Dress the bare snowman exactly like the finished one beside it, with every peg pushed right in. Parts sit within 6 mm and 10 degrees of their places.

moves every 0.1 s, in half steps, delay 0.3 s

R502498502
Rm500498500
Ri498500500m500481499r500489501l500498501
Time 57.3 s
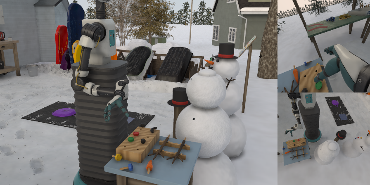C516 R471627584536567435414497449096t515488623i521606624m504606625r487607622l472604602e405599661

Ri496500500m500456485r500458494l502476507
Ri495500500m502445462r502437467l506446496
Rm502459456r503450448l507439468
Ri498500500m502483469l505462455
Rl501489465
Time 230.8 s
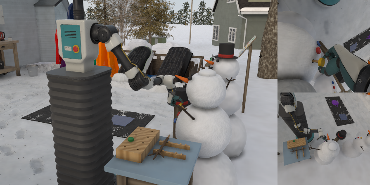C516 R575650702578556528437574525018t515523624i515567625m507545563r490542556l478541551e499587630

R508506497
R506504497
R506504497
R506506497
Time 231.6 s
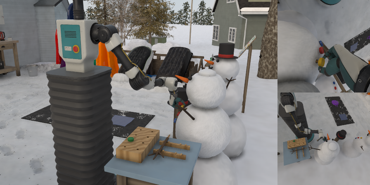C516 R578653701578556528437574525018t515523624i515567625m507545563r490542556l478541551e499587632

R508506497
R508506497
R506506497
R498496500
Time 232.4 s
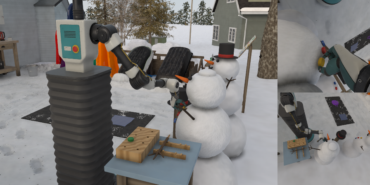C516 R580655700578556528437574525018t515523624i516567625m507545563r490543556l478541551e500587634

hold
R496498500t502512497i501489497
Rt500504499i500497499
R496500500t500499500i500501500
R496500502t500497500i500504500
Rt500495500i500507500m500500501r500500501
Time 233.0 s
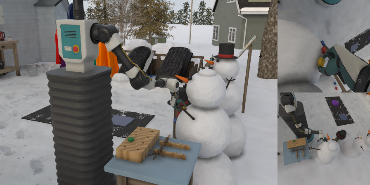C516 R580655700578556528437574525019t515522624i516567625m507545563r490543556l478541551e500587634

R494494501t500494500i500510500m500499505r500499502l501498503
R476476498t500495500i500506500m500498507r500498506l501498505
R457460496t500499500m499499507r500499504l500499504
R445450495m499500506r500499506l500500502
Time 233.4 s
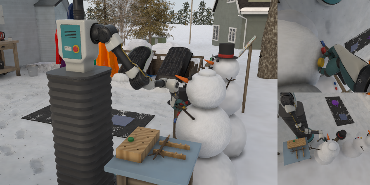C516 R580655700578556528437574525027t515517624i516575625m507545565r490542557l478541552e500587634

R448454496r500499505l500500502
R466470499
Rm500500501r500500502l500500502
hold
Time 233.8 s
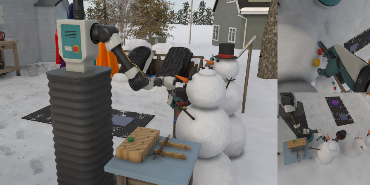C516 R571648699578556528437574525029t515516624i516577625m506544573r490540564l478540556e498587624

Rl501500502
hold
R498496500
hold
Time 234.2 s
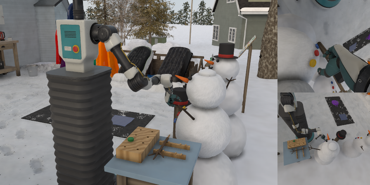C516 R569646699578556528437574525029t515516624i516577625m506544574r490540566l478540558e498587623

R498496498
hold
hold
hold
R478514506t500505500i499496500
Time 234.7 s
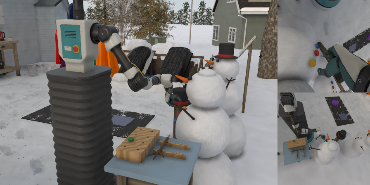C516 R569646699578556528437574525029t515516624i516577625m506544574r490540566l479539559e498586622

R461532509500498500500
R443554515502498502500i500495500
R441568517502498502500t500504500i500495500
R441580519502498502500t499500500i500499500
R450586520t500505499i500495499r500500499
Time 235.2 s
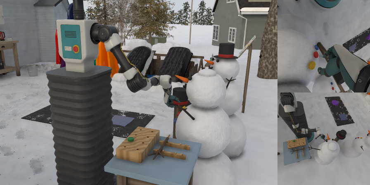C516 R564652700577557529437573525023t515520624i515574625m506544574r490540566l479539559e492590624

R466590523t500502500i500498500r500500501
R484594523t501505499i501494499r500500499
R504582522t501510498i501489498m500500497r500500497l500500498
R515568515498502498500t500502500i500498500m500500501r500500499l500499500
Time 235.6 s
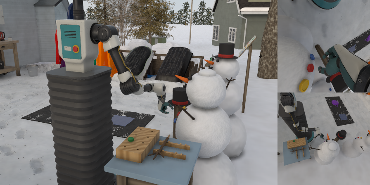C516 R555667704577557530436573525018t515523624i515570625m506544574r490540566l479539559e482596632

R525546506t499496501i499505501r500500501
R524528500498502498500m500500502l500500502
R518512496t500496501
hold
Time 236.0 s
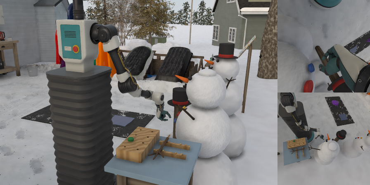C516 R556682707577557529437573525010t516529623i516564624m506543573r490540564l479539558e483596647

R500496500
hold
hold
R500496498
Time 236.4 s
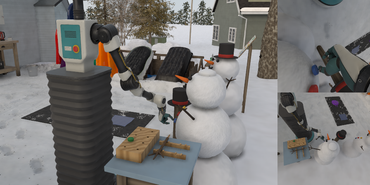C516 R559685707578556529437574525018t515523625i515570625m506543574r490540566l478539560e484595650

R506498497
R510500495
R510498495
R508498495
R510498495
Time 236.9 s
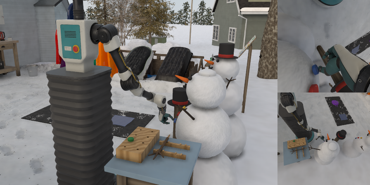C516 R560685707578556528437574525018t515523625i515570625m506543574r490540566l478539560e485594651

R512498495
R498496500t502496501
R494496501t504494501
Rt504493501
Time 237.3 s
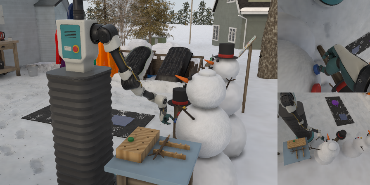C516 R562686706578556529437574525013t513528623i515570625m506543574r490540566l478539560e487594651

Rt503494501
Rt503494501
Rt503494501
Rt503494501
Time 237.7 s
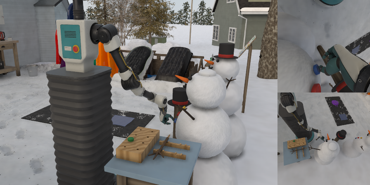C516 R561686706578556529437574525015t514526624i515570625m506543574r490540566l478539560e486594651

hold
hold
Rt504494501
hold
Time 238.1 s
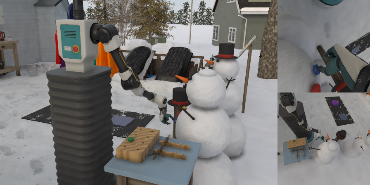C516 R561686706578556529437574525017t514525624i515570625m506543574r490540566l478539560e486594651

Rt504493501
hold
R488494505
R463488515
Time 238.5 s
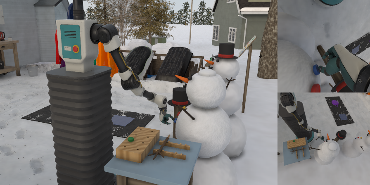C516 R561686706578556529437574525017t515524624i515570625m506543574r490540566l478539560e486594651

R443478515501498506500
R440462503506494518500t499502500
R447442487508488527500t497505499
R449422472509484535500
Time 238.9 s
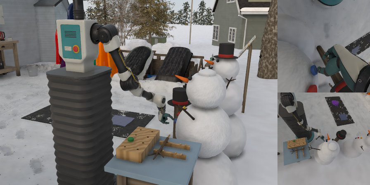C516 R555684708577557529436573525023t518518625i515570625m506543574r490540566l478539560e482596648

R449408462509482537500
R448400456509482537500
R450404456507482538500
R452412460505482536500
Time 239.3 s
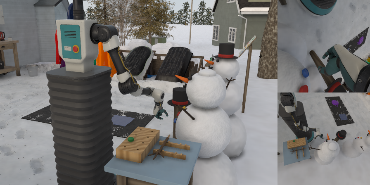C516 R543669703558571540419555521018t515523624i515570625m506543574r490540566l478539560e485595629

R461430467505482532500
R472452474504486526500
R483470483502490518500
R491484493501494510500
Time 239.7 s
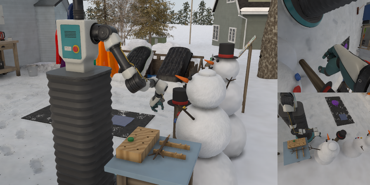C516 R534655696537580548407535513018t515523624i515570625m506543574r490540566l478539560e497582610

hold
hold
hold
hold
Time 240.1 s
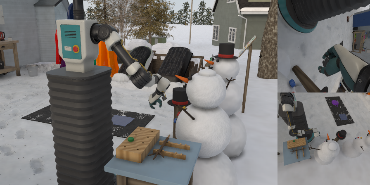C516 R532652694530581550405529510018t515523624i515570625m506543574r490540566l478539560e502577607

hold
R500500502
hold
R500500502
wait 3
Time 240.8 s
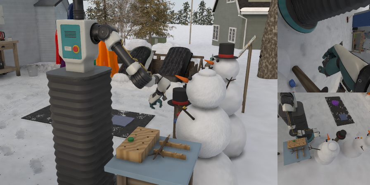C516 R533653694530581550405529510018t515523624i515570625m506543574r490540566l478539560e502577608

B499499498
B494497493
B488493485
B481489478
B475485470
B470482464
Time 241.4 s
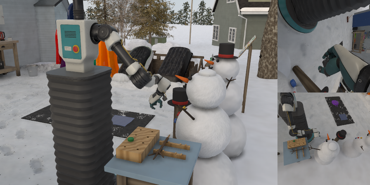C516 R534653690531582549405529512018t515523624i515570625m506543574r490540566l478539560e501577603

B467480459
B464479456
B461479453
B460478451
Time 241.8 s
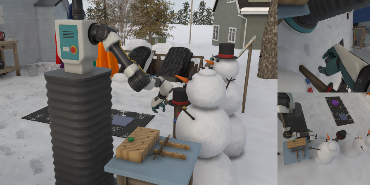C516 R538653662536581546407529522018t515523624i515570625m506543574r490540566l478539560e497577580

B461478452
B462478454
B464480457
B468482462
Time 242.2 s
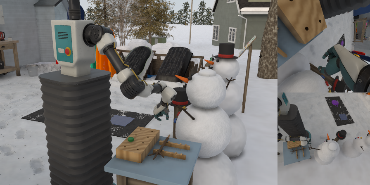C516 R539653625542581540411529535018t515523624i515570625m506543574r490540566l478539560e487577550

B473484467
B479487473
B485491481
B490494488
